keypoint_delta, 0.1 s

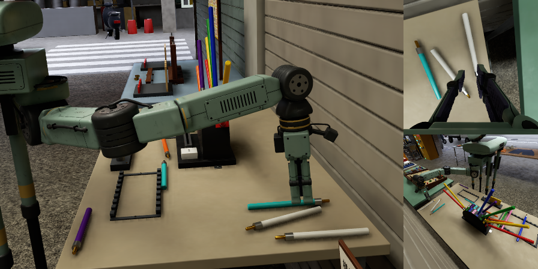R 200 442 952, 10 99 -2, -16 -1 -99, 26. Base. Camera 1351, -1 30 95, 100 4 0

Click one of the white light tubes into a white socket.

R536533485473502505490502504 B500500500
